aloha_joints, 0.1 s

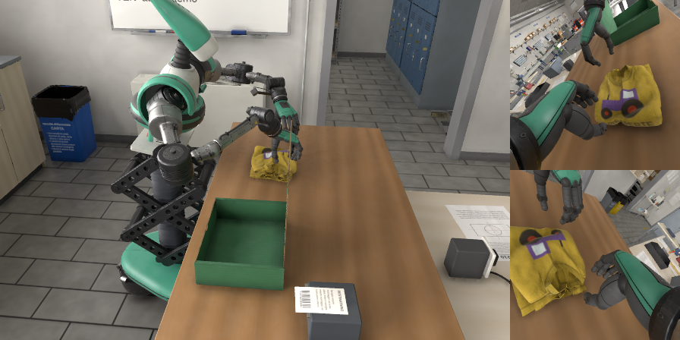R joints 55 70 -40 127 74 -65 15, 471 -179 897, 0 4 -100, 80 60 2, 46, tips 15 16 124, 21 77 126, 4 77 125, -13 78 121, -28 80 110. L joints 75 53 -67 121 80 -50 0, 462 23 892, 5 -21 -98, -44 87 -21, 48, tips 15 -16 124, 21 -78 125, 4 -78 125, -12 -79 121, -28 -81 110. Torso joints 180. Base. Camera 482 -1511 1597, -7 87 -49, 100 9 1
[1.311, 0.929, -1.162, 2.116, 1.389, -0.878, 0.008, 0.50, 0.015, -0.016, 0.124, 0.021, -0.078, 0.125, 0.004, -0.078, 0.125, -0.012, -0.079, 0.121, -0.028, -0.081, 0.110, 0.964, 1.214, -0.700, 2.224, 1.283, -1.138, 0.256, 0.48, 0.015, 0.016, 0.124, 0.021, 0.077, 0.126, 0.004, 0.077, 0.125, -0.013, 0.078, 0.121, -0.028, 0.080, 0.110, 0.180, 0.000, 0.000, 0.000]

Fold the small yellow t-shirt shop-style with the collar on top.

[1.332, 0.901, -1.177, 2.136, 1.226, -0.938, 0.257, 0.50, 0.015, -0.016, 0.124, 0.021, -0.078, 0.125, 0.004, -0.078, 0.125, -0.012, -0.079, 0.121, -0.028, -0.081, 0.110, 0.981, 1.169, -0.719, 2.219, 1.214, -1.170, 0.335, 0.48, 0.015, 0.016, 0.124, 0.021, 0.077, 0.126, 0.004, 0.077, 0.125, -0.013, 0.077, 0.121, -0.028, 0.079, 0.110, 0.180, 0.000, 0.000, 0.000]
